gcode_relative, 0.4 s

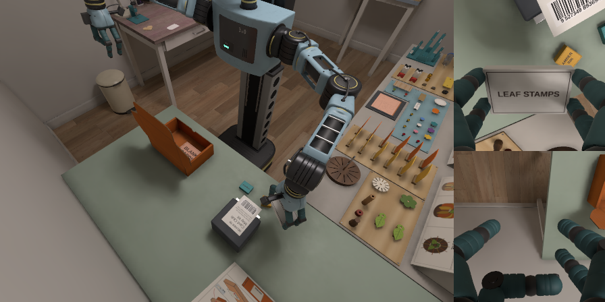R 521 -282 331, 14 0 -99, -1 100 0, 58, tips 19 -37 131, 19 37 131, -19 37 131, -19 20 93. L 506 533 124, 0 0 -100, -51 -86 0, 85, tips 18 50 131, 19 -51 131, -19 -51 131, -19 50 132. Base. Camera 803 564 752, -44 -39 -81, -67 74 0

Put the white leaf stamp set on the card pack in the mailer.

T1 G91 G1 X1.1 Y0.8 Z-0.3
T2 G91 G1 X0.7 Y0.5 Z-0.7 A0.1 B0.0 C0.0 S69.8
M100 (base) -10.5 -10.1 -0.5
